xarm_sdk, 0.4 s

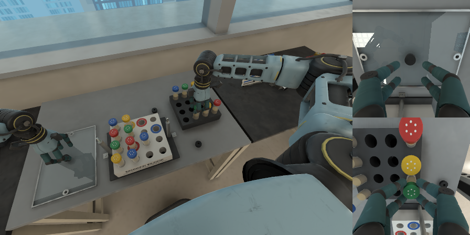R 447 -310 119, 0 0 -100, -99 13 0, 18, tips 19 -16 131, 19 18 131, -19 18 131, -19 -16 131. L 524 270 68, 0 0 -100, 99 -15 0, 43, tips 19 29 131, 19 -30 131, -19 -30 131, -19 30 131. Base. Camera 120 -34 610, 53 -27 -81, -45 -89 0
right.set_servo_cartesian([447.4, -310.0, 119.5, -180.0, -0.1, -97.3])
right.set_gripper_position(135)
right.move_thumb(18.8, -16.3, 131.3)
right.move_index(18.6, 17.6, 131.1)
right.move_middle(-18.6, 17.7, 131.0)
right.move_ring(-18.6, -16.4, 131.3)
left.set_servo_cartesian([523.6, 269.7, 67.9, 180.0, 0.1, 81.7])
left.set_gripper_position(327)
left.move_thumb(18.6, 29.4, 131.3)
left.move_index(18.6, -29.7, 130.8)
left.move_middle(-18.6, -29.7, 130.8)
left.move_ring(-18.6, 29.6, 131.3)
base.move(0.0, 0.0, 0.0)

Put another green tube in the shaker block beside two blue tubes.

right.set_servo_cartesian([447.1, -309.5, 117.4, -179.9, -0.1, -97.3])
right.set_gripper_position(0)
right.move_thumb(18.9, -10.5, 129.5)
right.move_index(18.6, 10.7, 129.4)
right.move_middle(-18.6, 10.8, 129.2)
right.move_ring(-18.6, -9.1, 129.5)
left.set_servo_cartesian([523.4, 269.6, 68.1, 180.0, 0.1, 81.7])
left.set_gripper_position(331)
left.move_thumb(18.6, 29.7, 131.3)
left.move_index(18.6, -30.1, 130.7)
left.move_middle(-18.6, -30.1, 130.7)
left.move_ring(-18.6, 29.3, 131.6)
base.move(0.0, -0.1, 0.0)
